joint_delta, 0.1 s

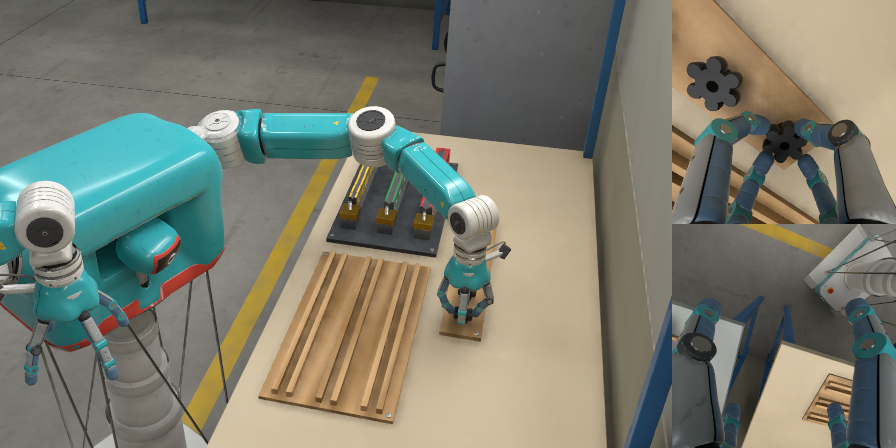R joints 115 81 -76 109 123 -105 -34, 375 -294 1144, 0 -1 -100, 0 100 -1, 126, tips 0 -73 123, 72 0 123, 0 72 123, -72 0 123. L joints 89 54 -90 57 -75 80 45, 601 366 900, 1 0 -100, 90 44 1, 31, tips 0 22 124, 25 0 123, 0 -22 124, -27 0 123. Torso joints 385. Base. Camera 1140 -657 1871, -53 63 -56, 77 64 0

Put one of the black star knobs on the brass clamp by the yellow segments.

L500500500500500500500480t500487494i480500492m500516492r518500493 B500500500
